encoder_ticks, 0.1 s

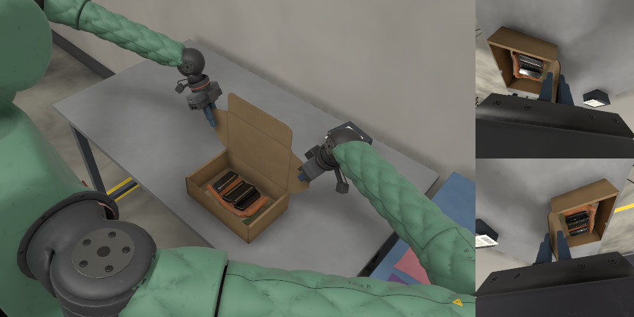R joints 84 55 -99 115 93 -54 -28, 692 -157 205, 4 46 -89, -100 10 0, 11. L joints 95 57 -115 115 97 -48 -33, 690 211 185, 4 -43 -90, 99 10 0, 11. Torso joints 812. Base. Camera 14 -551 1052, 50 49 -72, 70 -71 1
3000,2674,923,3362,3105,1435,1731,11,3124,2698,745,3355,3155,1505,1670,11,812,0,0,2048

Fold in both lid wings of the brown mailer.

2999,2679,914,3383,3047,1450,1832,8,3122,2708,737,3374,3108,1536,1766,8,817,0,0,2048
